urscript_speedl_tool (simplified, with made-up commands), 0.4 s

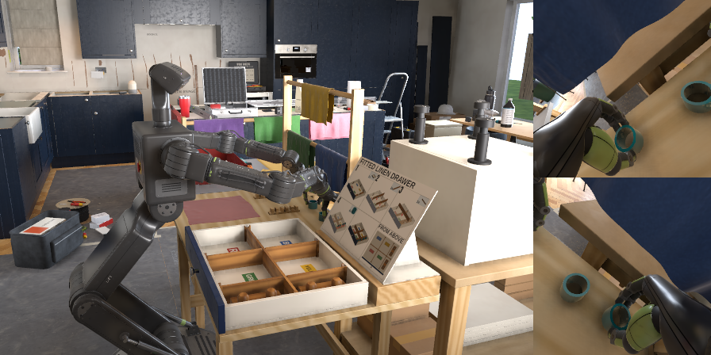R 268 680 1737, 0 100 0, 93 0 38, 35, tips 15 20 124, 24 71 126, 6 70 125, -10 42 57, -22 42 51. L 209 681 1953, 0 100 0, -97 0 -24, 35, tips 14 -20 125, 24 -71 126, 6 -69 125, -10 -41 57, -21 -40 52. Base. Camera 717, 0 28 96, 100 0 0

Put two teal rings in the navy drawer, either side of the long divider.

right: speedl(in_tool([0.000, -0.075, -0.069, 0.00, -0.01, -0.06]), a=5)
right: rq_move(201)
right: set_thumb([0.000, 0.003, -0.001])
right: set_index([0.000, 0.000, 0.000])
right: set_middle([0.000, -0.003, 0.000])
right: set_ring([0.001, 0.004, -0.002])
right: set_little([0.000, 0.000, 0.000])
left: speedl(in_tool([0.011, 0.077, -0.068, 0.00, -0.01, 0.06]), a=5)
left: rq_move(201)
left: set_thumb([0.002, -0.001, -0.003])
left: set_index([0.000, 0.000, 0.000])
left: set_middle([0.000, 0.002, 0.000])
left: set_ring([0.001, -0.005, -0.001])
left: set_little([-0.001, -0.004, -0.003])
set_base([0.000, 0.000, 0.000])
